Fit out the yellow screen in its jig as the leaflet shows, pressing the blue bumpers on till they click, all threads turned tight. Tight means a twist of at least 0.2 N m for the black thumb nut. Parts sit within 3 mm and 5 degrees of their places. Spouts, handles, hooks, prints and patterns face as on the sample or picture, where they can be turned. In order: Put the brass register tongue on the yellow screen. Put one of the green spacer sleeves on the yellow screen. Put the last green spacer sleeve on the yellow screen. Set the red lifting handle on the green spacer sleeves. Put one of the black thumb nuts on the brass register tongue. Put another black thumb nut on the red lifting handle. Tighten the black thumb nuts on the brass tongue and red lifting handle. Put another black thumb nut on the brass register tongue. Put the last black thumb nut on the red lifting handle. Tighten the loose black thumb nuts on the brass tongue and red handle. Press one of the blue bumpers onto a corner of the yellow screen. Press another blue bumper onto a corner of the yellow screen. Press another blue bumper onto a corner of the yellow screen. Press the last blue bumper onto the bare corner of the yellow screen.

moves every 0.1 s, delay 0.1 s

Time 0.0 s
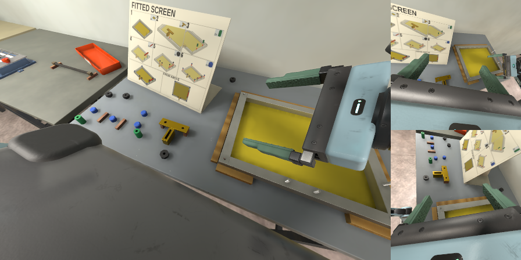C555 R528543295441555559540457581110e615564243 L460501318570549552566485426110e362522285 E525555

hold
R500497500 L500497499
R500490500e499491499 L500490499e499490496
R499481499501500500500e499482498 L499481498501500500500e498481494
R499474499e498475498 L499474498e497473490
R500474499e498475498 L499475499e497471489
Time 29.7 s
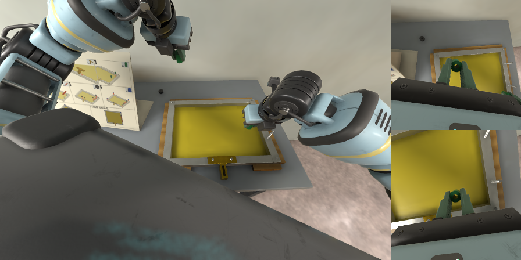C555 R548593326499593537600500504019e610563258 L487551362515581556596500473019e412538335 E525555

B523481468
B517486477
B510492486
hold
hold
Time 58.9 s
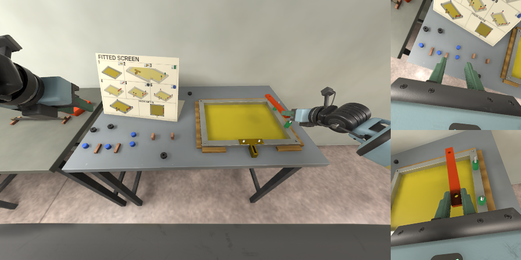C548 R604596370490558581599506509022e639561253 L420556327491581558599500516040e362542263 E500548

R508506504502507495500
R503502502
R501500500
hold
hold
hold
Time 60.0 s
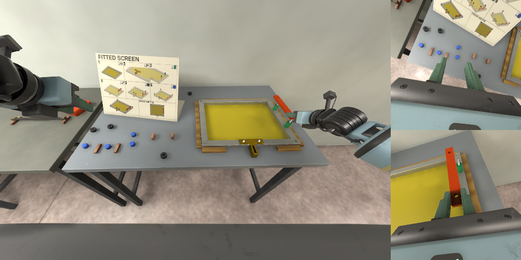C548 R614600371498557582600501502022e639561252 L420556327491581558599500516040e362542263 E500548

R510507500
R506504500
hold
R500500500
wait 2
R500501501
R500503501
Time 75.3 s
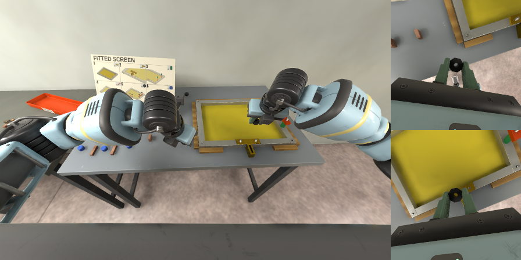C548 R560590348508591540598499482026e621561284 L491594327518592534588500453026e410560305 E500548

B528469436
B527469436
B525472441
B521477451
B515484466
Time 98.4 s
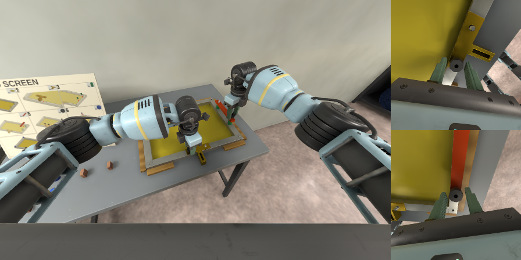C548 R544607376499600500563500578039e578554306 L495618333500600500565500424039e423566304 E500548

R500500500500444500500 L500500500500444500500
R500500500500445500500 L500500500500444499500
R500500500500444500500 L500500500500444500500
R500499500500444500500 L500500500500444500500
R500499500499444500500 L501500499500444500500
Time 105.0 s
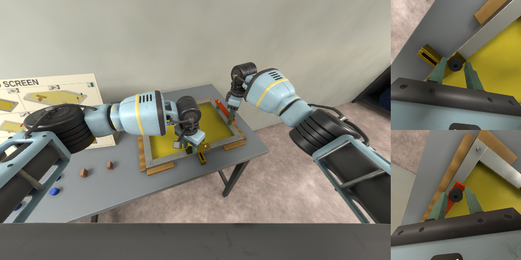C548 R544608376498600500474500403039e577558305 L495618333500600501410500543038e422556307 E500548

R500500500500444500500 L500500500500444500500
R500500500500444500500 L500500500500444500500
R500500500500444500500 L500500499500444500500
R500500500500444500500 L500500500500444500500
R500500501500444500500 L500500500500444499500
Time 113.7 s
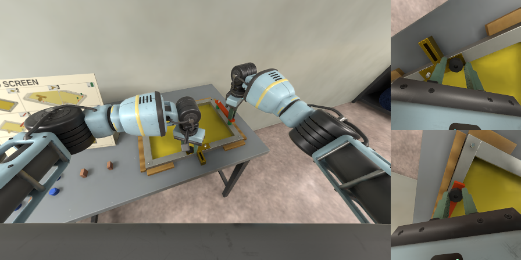C548 R544608376498600501441500420027e576559305 L495619333500600500405500533038e422556307 E500548

hold
hold
R500500500500501500500
R500500500500491500500 L500500500500488500500
R500500500500473500500 L500500500500467500500
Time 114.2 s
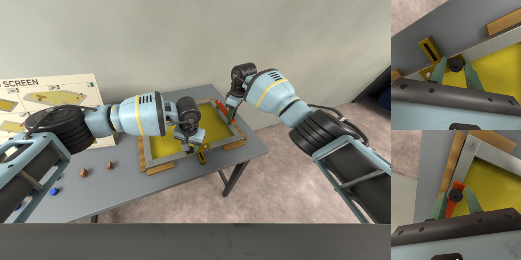C548 R544608376498600500444500417039e576559305 L495618333500600500404500526038e422556307 E500548

R500499500500461500500 L500500500500453500500
R500500500500457500500 L500500500500448500500
R500500500500456500500 L500500500500447500500
R500500500500456500500 L500500500500447499500
R500500500500456500500 L501500500500447499500
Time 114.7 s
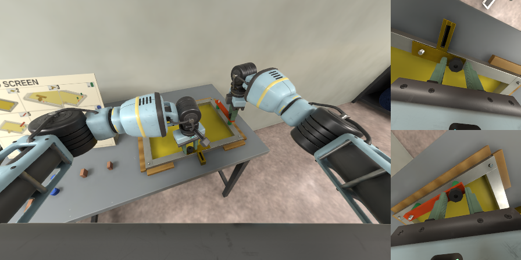C548 R544608376498600500519501402039e577558305 L495619333501600500422501437038e422559306 E500548

R500500500500456500500 L500500500500447500500
R500500500500466500500 L500500500500447500500
R500500501500484500500 L500500500500447500500
R500500501500496500500 L500500500500459500500
L500500500500480500500
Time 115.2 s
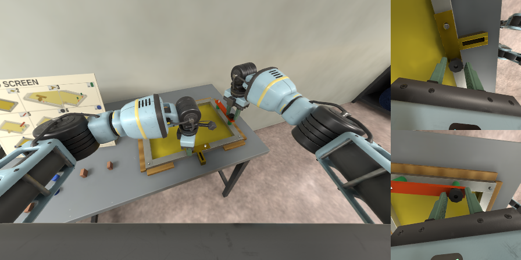C548 R544608376498600500562501422039e577557306 L495618333500600500503500400038e422562305 E500548

L500500500500495500500
hold
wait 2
R500486499 L500486500
R501472498501499500500 L499471500500499500500
R507467490503496500500 L492466502502494499500
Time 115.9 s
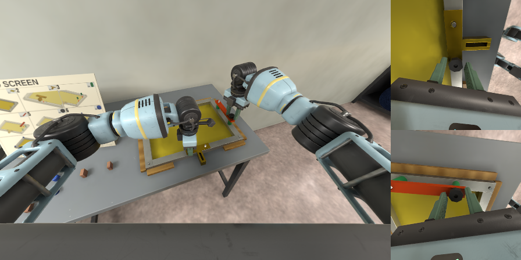C548 R544604376498600500562501422039e578554306 L495614333501600500507500400038e422559306 E500548

R515474480505493500500 L484472502503489499513
R521483472507489499500 L480480503504487499500
R524491467508487498500 L479488503504486499500
R526496463508486498500 L477493504504484498500
R528497461508486498500 L475495504504483497500
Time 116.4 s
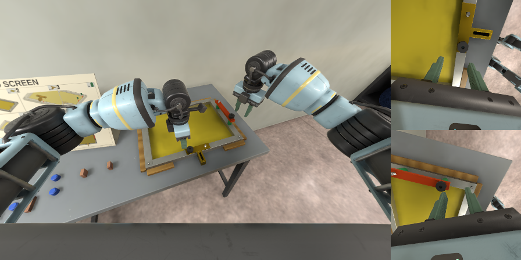C548 R554594363500599513575509434039e605556295 L485603335502600507529506405051e411556304 E500548

R529497460507485497500 L475496503504483497500
R530497459506485496500 L474496504504483497500
R531497458505485495500 L474497504504483497500
R531497458505485494500 L474497504504483497500
R530497459506485493500 L475496504504483497500
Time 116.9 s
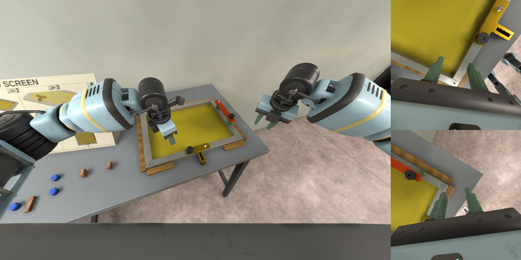C548 R570592341502597526590510458039e628555275 L471601337504599516558510419051e397556298 E500548

R529497460506485492500 L474496504503483497500
R526498465505487493500 L474497504502483497500
R522498470504489494500 L473497504502482497500
R514499481502493496500 L474497504502482497500
R506499492 L474497504502482498500e483496488
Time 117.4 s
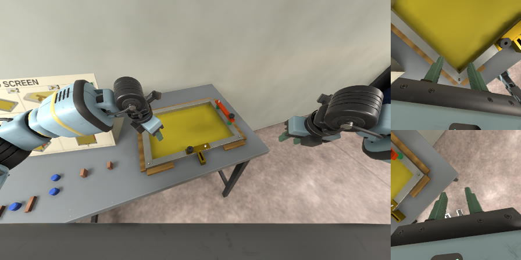C548 R583590322507593537598501481039e640551254 L457599339504597522582510443051e386556291 E500548

R501500499 L473497505502482498500e483495487
L474496505503483497500
L474496504503483497500
L473496504503483497500
L474496504503483497500
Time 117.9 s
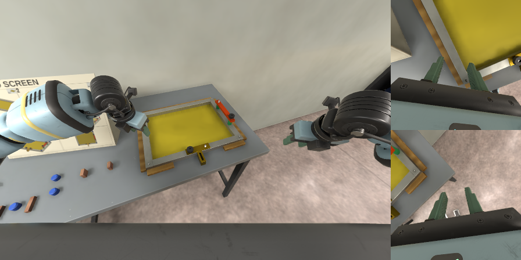C548 R584590321507593537598500482039e641550254 L443597342501596528596507473051e378555284 E500548

L473497504504482496500
L474497504504483496500
L474497504503484496500
L482497503502488497500
L493499501501495499500
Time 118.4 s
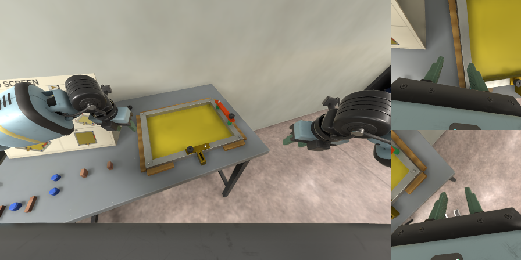C548 R584590321507593537598500482039e640550254 L429595344498594534600500505051e371554276 E500548

hold
hold
L500500500
B502501504
B506504513
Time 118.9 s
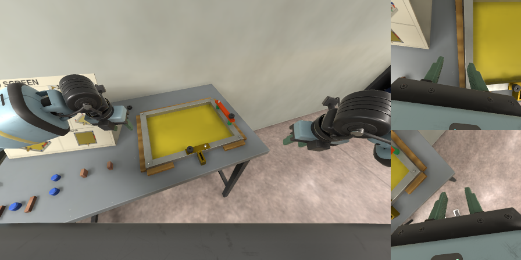C548 R584590321507593537598500482039e640550254 L428595344498594534600500507051e371554276 E500548

B511508525
B515512537
B520516547
B524519556
B527521564
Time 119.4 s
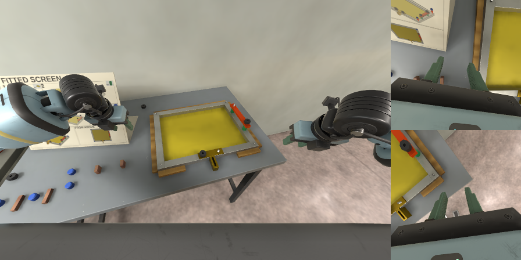C548 R584590321507593537598500482039e638550259 L428595344498594534600500507051e368554275 E500548

B529524571
B531526576
B532526578
B532526577
B532526576
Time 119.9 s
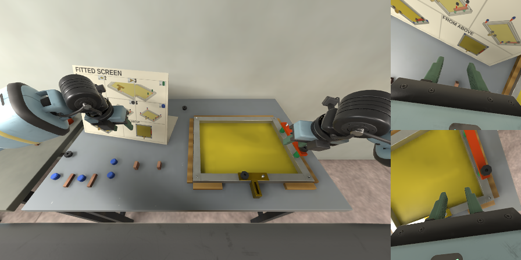C548 R584590321507593537598500482039e638550259 L428595344498594534600500507051e368554274 E500548

B530524573
B528523569
B526521562
B522517552
B518514543
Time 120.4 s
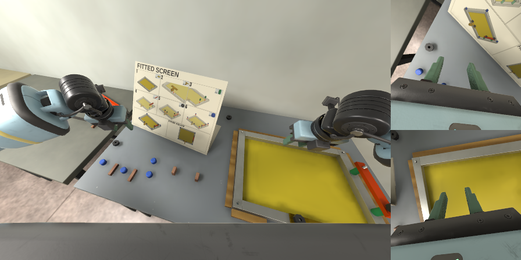C548 R584590321507593537598500482039e639550257 L428595344498594534600500507051e369554274 E500548

B514510533
B509506521
hold
hold
hold
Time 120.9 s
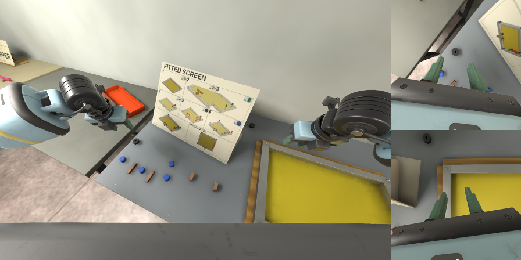C548 R584590321507593537598500482039e641550253 L428595344498594534600500507051e371554276 E500548

hold
hold
L500512502
L502524503
L502533504
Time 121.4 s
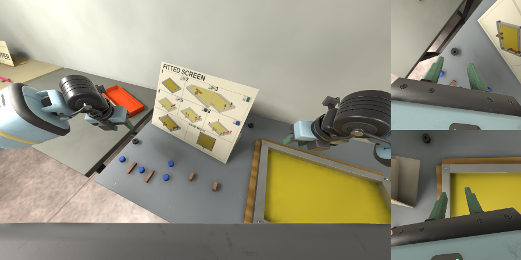C548 R584590321507593537598500482039e640550254 L428598344498594534600500507051e371557276 E500548

L501533504
L500532502
L501526501
L500515500
L500505500
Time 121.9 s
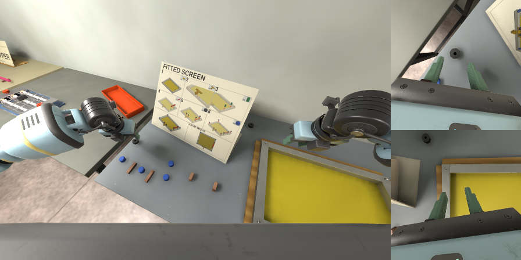C548 R584590321507593537598500482039e640550254 L429614346498594534600500507051e373562275 E500548

hold
hold
L499501504500493500500
L498502507500487500500
L498504508500484500500
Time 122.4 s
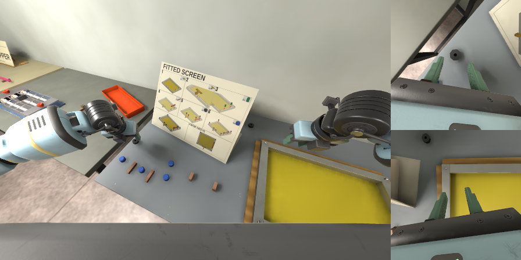C548 R584590321507593537598500482039e640550254 L428615347495594533599500516051e374563277 E500548

L498505508500484500500
L498508508501484500500
L498511507501486500500
L499515504500492500500e506504505
L500517501500497500500
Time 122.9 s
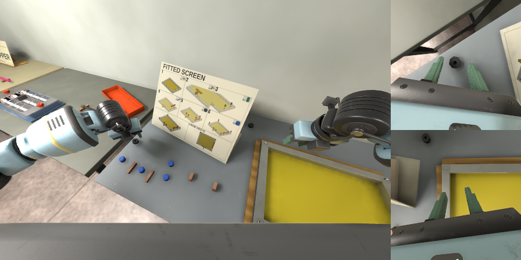C548 R584590321507593537598500482039e640550254 L428620351487594531591499541051e379566281 E500548

L500516500
L500515500
L500509500500500500500
hold
hold
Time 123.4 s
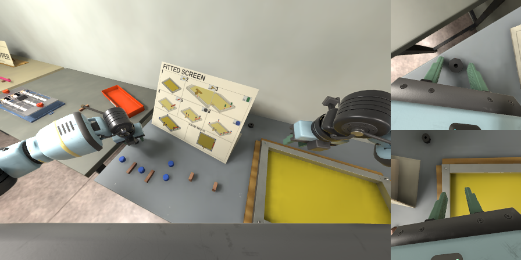C548 R584590321507593537598500482039e640550254 L427626351486594531591499541051e379568280 E500548

L500500500500500500460
L500501500500500500460
L500501500500500500460
L500500500500500500467
hold
hold
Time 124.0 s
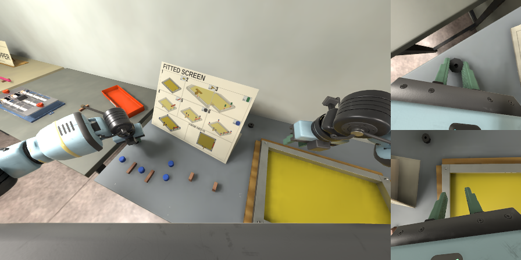C548 R584590321507593537598500482039e640550254 L427626351486594531591499541026e379568280 E500548

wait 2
R498504514499495500513 L500486500
R496508529499490500500 L500472500
R494512540499486500500 L499464498
R494513546499484500500 L498463494500501500500
R493514549499482500500 L494463486500504500500
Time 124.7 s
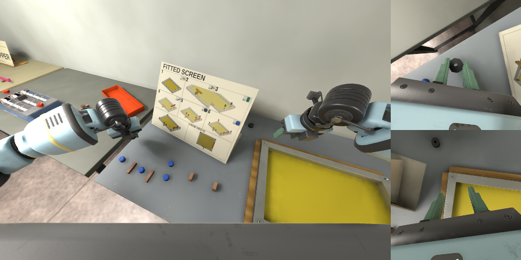C548 R582595337500593536600500501052e636555263 L427612349487594532591499541026e377563280 E500548

R493514549500482500500 L492466479500506500500
R493516549501482500500 L488470471500508501500
R493518548501483500500e478507527 L487472465501509501500
R494520544502484500500e478506525 L486475463501509500500
R495521538502486501500 L486479463501509500500
